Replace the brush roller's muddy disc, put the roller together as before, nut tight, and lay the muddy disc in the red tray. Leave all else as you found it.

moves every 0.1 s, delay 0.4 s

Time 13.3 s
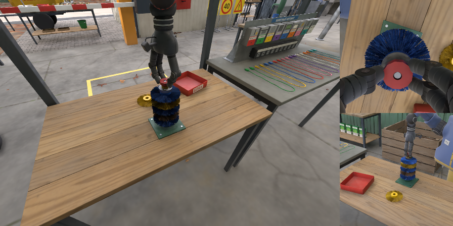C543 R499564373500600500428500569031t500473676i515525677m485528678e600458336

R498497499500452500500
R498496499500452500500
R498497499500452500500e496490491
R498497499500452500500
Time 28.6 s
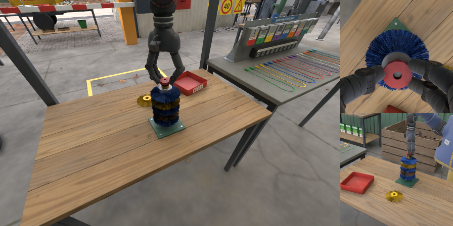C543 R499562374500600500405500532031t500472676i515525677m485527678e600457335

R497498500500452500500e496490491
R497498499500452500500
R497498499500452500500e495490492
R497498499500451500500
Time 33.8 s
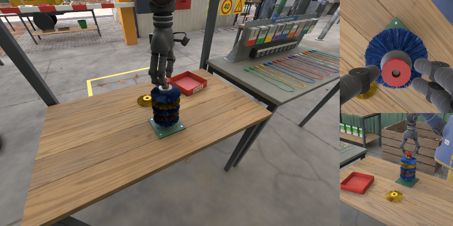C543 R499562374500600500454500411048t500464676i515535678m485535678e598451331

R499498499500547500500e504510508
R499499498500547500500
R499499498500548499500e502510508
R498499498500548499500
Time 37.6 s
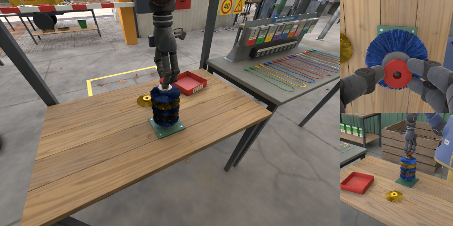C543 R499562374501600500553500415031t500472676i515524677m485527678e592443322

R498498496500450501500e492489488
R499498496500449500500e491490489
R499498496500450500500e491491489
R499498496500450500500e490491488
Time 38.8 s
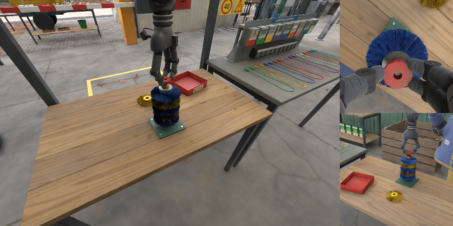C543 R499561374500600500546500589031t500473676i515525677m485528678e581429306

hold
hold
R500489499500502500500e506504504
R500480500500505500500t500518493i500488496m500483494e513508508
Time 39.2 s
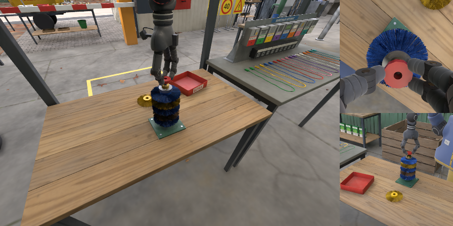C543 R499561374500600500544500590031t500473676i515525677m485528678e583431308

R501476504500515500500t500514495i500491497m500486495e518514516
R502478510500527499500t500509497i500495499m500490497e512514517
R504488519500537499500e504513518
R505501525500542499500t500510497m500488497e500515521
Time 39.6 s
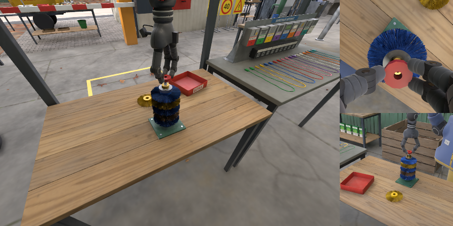C543 R499557374500600500546500589031t500473676i515525677m485528678e585431309

R507512529500543500500m500489497e501519526
R508520530500542500500
R508525530501540500500
R508529529501539499500t500509498i500495499m500490497
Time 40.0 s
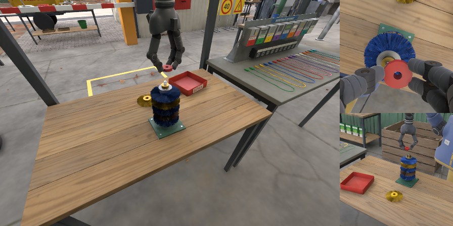C543 R500551380500600500580500560032t500472676i515525678m485528678e590436315

R507531527501537499500
R506533526501535500500e502529528
R507536524501533500500i500496499e503530527
R507537523501533500500e503532527
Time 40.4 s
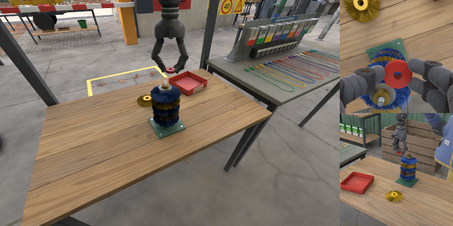C543 R504561394500600500600500501032t500472676i515525678m485528678e592446327

R506539522501532500500
R506541521501530500500
R505543518501528499500
R504544516501527499500
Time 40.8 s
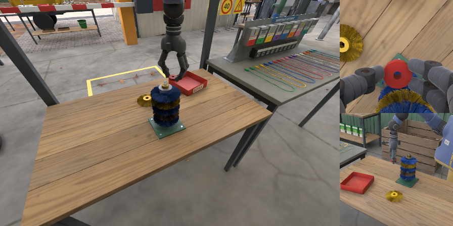C543 R508576406500600499587500450032t500472676i515525678m485528678e592458339

R503545513501526500500e502535522
R503547511501524500500e502535520
R502545506501518500500e502534518
R500542502501513500500e502532515
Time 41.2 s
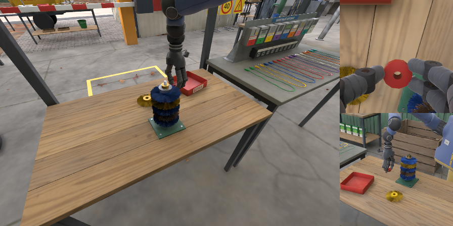C543 R510595415500600499556499417032t500472676i515525678m485528678e594473350

R500530500501507500500e501522510
R500518499
R499507499
Rt500506498i500499500m500493498
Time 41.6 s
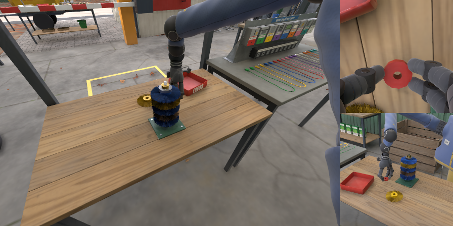C543 R512616419500600500527499404032t500472676i515525678m485528678e594488358

Ri500498500
Rt500507498i500497499m500492498
Rt500506498i500497499m500493498
Rt500502500i500499500m500498500
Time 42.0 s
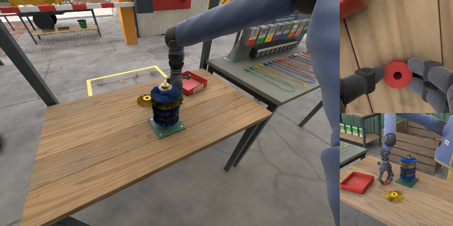C543 R512623419500600500523500403032t500472676i515525678m485528678e594494361

Rt500499500i500501500m500501500
Rt500498500i500502500m500502500
Rt500497500i500504500m500503500
Rt500496500i500505500m500504500
Rt500486500i500514500m500513500
Rt500483500i500513500m500517500
Rt500487500i500512500m500516500
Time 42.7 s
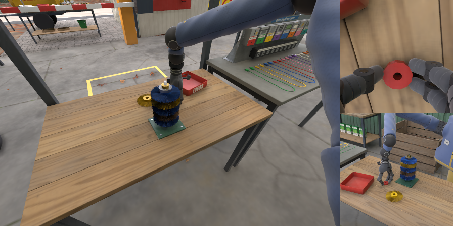C543 R512623419500600500523500403036t500470676i515527678m485530678e594494361

Rt500497500i500508500m500511500
Rt500502500i500504500
Ri500500501
R499497499i500498500m500498500
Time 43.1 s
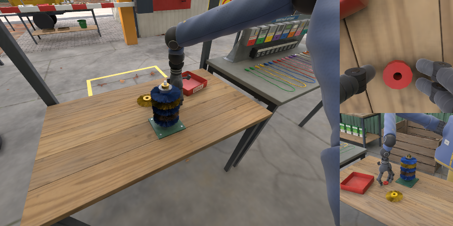C543 R512623419500600500523500403063t500456676i515539678m485543678e594494361

R499489499m500494500
R499478499m500492500
R499462498
R499450496
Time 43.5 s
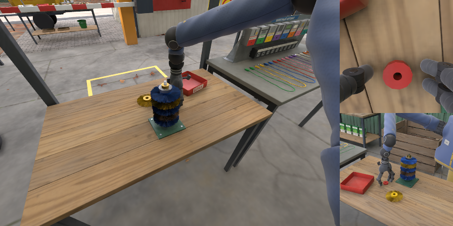C543 R512623419500600500523500403069t500455676i515544678m485551678e594494361

R497442494e500470484
R497440491e498468482
R495440488e497469482
R495442485e498471482
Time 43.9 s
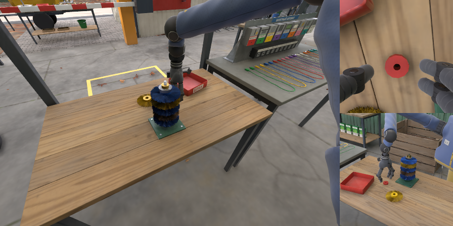C543 R512611419500600500523500403065t500456676i515543678m485544678e595489359

R493443480e498471480
R492445475e498472479
R490448470e499474479
R488452465e500476480
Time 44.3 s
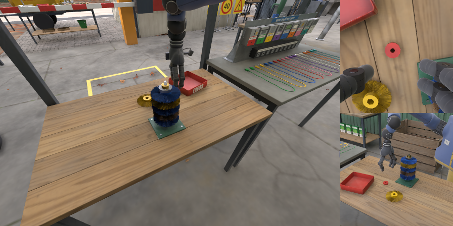C543 R510586415500600501523501403065t500456676i515543678m485543678e596475351

R487459458e502479481
R486468454e503481481
R485482453e500478478
R485496455e500484483
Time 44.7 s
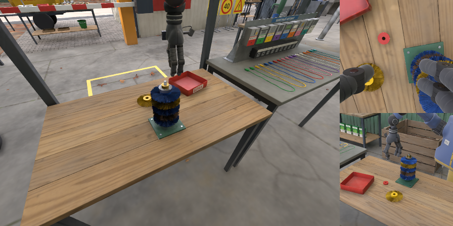C543 R507563404500600501523501403065t500456676i515543678m485543678e596461341

R488512463e504498497
R491525473e506510509
R495534484e505517515
R497536492e504519517
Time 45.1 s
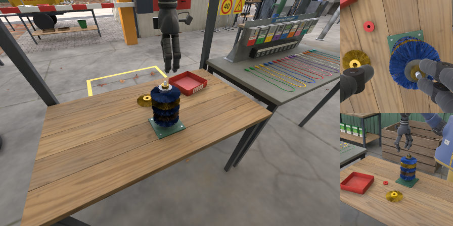C543 R502552384500600501523501403065t500456676i515543678m485543678e597451331

R498528496e503515514
R498518498t500504500i500496500m500496500
R499508498t500512500i500488500m500488500
Rt500512500i500488500m500488500
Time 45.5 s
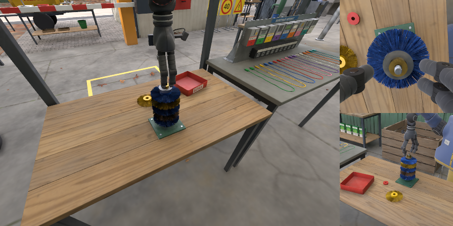C543 R499561375501600501523501403065t500456676i515543678m485543678e598453332

Rt500501500i500499500m500499500
Rt500502499i500500499m500501500
Rt500507498i500497499m500498499
Rt500509498i500495499m500495499
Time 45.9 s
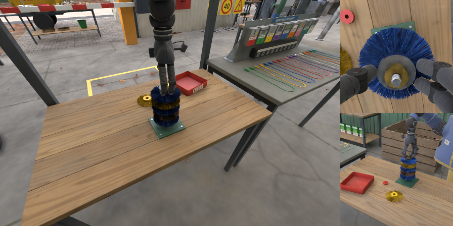C543 R499570374500600500523500403051t500462677i515536678m485536678e598457336

Ri500495499
Rt500510498i500492499m500494499
Rm500494499
hold
R499497499t500510498
R499489499
R499479499
R499471499
R499467500
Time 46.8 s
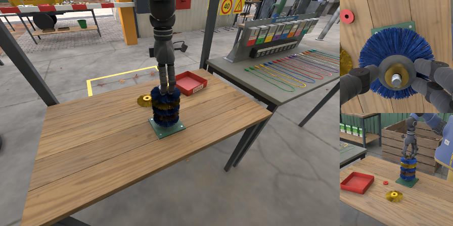C543 R499570374500600500523500403047t500464676i515534678m485533678e598457336

R500468506e497487488
R502473514e495489490
R505482528e493495498
R507492539e490502506
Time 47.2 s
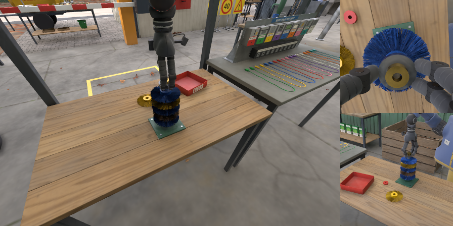C543 R499563374500600500523500403047t500464676i515535678m485534678e599454333

R509505546e489508513
R509517547e489514517
R508526544e491518521
R507533539e492521523
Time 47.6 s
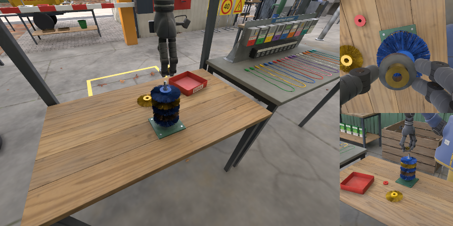C543 R500552381500600500523500403047t500464676i515535678m485534678e597450329

R507539533e495524524
R506544528e497528524
R504547522e499530524
R503550517e500530523
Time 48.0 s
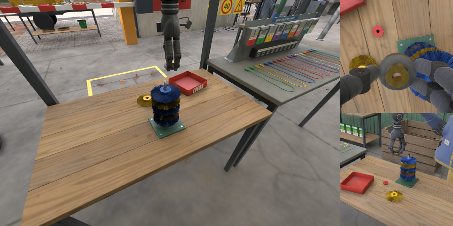C543 R504559401500600499523499403047t500464676i515535678m485534678e592455336

R501551511e500530522
R500549506e501529520
R500539502e501524515
R500526500e502518510
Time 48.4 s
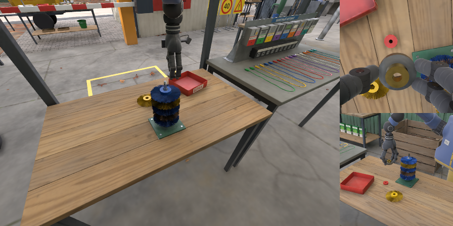C543 R507578414500600499523499403047t500464676i515535678m485534678e590465346

R499511499e501510506
R499502498e501505503
Re500502501
hold
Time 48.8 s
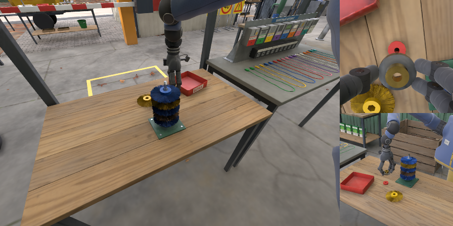C543 R508599418500600499523499403047t500464676i515535678m485534678e589477353

R499499499
R501506500
R504514500
R506524500
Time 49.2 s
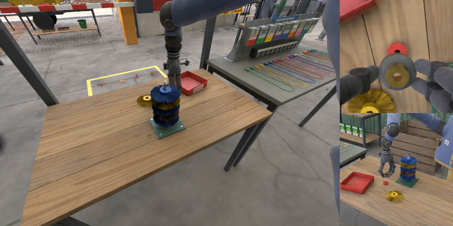C543 R508602418500600500523500403047t500464676i515535678m485534678e590478354

R505530500
R503525499i500491498
R501516498e500511506
R500510499e498507504
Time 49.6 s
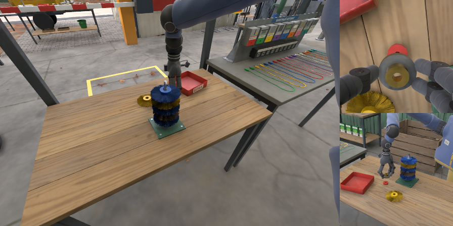C543 R509605419500600500523500403047t500464676i515535678m485534678e590480355

R499508499e498507504
R499504499
hold
hold
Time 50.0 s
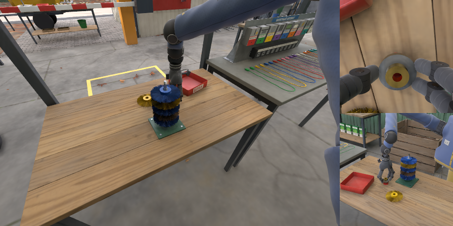C543 R511617419500600500523500403047t500464676i515535678m485534678e592487358

R499499499t500507498i500493498m500495499
Rt500502500i500498500m500498500
Rt500499500i500501500m500501500
Rt500498500i500502500m500502500
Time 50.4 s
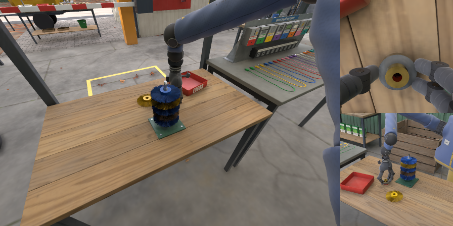C543 R511620419500600500523500403047t500464676i515535678m485534678e591488359

Rt500497500i500504500m500504500
Rt500496500i500504500m500505500
Rt500492500i500509500m500509500
Rt500493500m500508500
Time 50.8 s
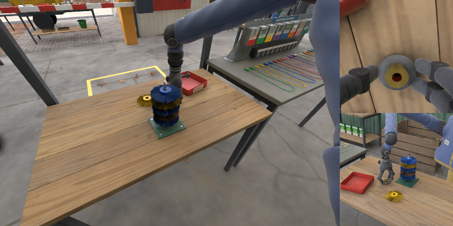C543 R511620419500600500523500403049t500463677i515535678m485534678e591488359

Ri500505500
hold
Rt500499500
hold
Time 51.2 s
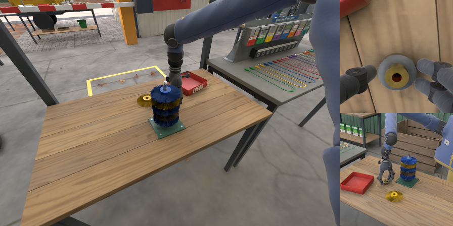C543 R511620419500600500523500403057t500459677i515539678m485539678e591488359

R499496499
R499488499
R500477498
R504461495
R509450491t500496500i500504500m500504500e511473482
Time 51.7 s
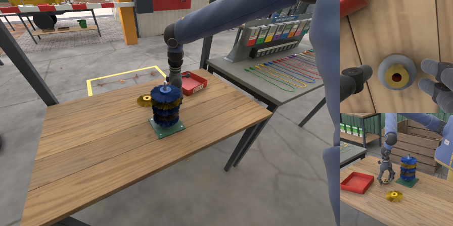C543 R511620419500600500523500403069t500453677i515545678m485545678e591488359

R517447483t500487500i500513500m500513500e519470476
R523448475t500480500i500520500m500520500e527471473
R526451468t500476500i500525500m500525500e531474470
R524454464t500478500i500522500m500524500e531475469
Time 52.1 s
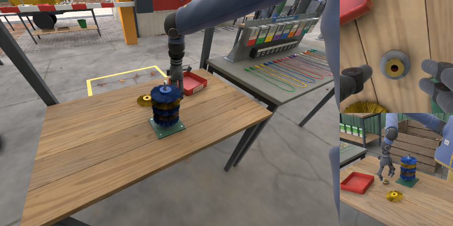C543 R512608417500600500523500403069t500453677i515545678m485545678e593483356

R518457458i500516500e528477469
R509458455t500492499i500508499e522479471
R495463455e511482476
R481470458t500498500e499484485
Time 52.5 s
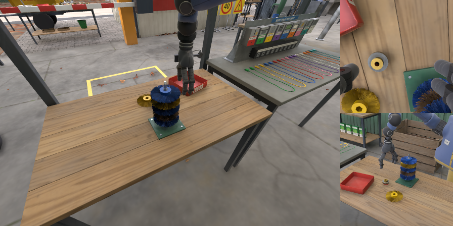C543 R522586406500600501523501403117t500429677i515569679m485569679e605469344

R464478463t500499500e485486495
R453486468e473489504
R449497476e467495512
R452506484e467501517
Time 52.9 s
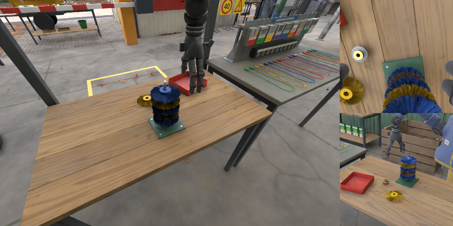C543 R524569388500600502523502403139t500419676i515580678m485580678e615459330

R467515491e478508517
R483520496e491512515
R495520498e499513512
R498515498t500505500i500495500m500497500e502510509
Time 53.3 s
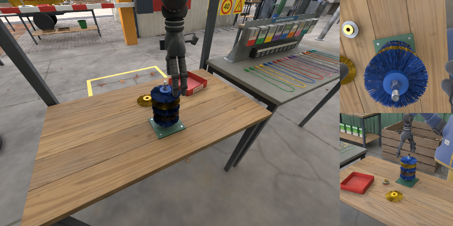C543 R508565377501600501523501403140t500418677i515581678m485581678e605454330

R499508499i500494500m500496500
R499502499t500504500i500495500m500496500
Rt500502500i500495500m500496500
Rt500502500i500495500m500496500
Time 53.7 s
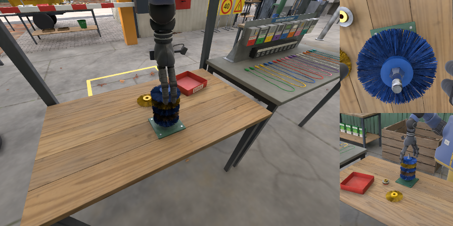C543 R499573374501600500523500403140t500418677i515581678m485581678e598457336

Rt500502500i500494500m500496500
Rt500503500i500499500m500496500
Rt500503500m500496500
Rt500499500m500496500
